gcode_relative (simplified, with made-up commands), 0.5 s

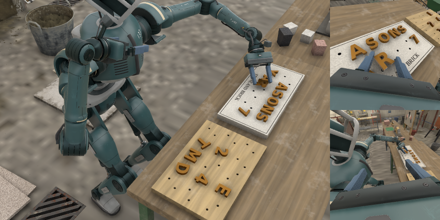R 279 -164 375, 2 93 -38, 99 4 13, 110. L 555 343 36, 60 -57 -56, -69 -72 0, 58. Base. Camera 947 -882 1020, -43 58 -69, 80 60 1

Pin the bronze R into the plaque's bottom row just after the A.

T2 G91 G1 X0.0 Y-0.1 Z-11.2 A0.0 B0.0 C0.0 S48.5
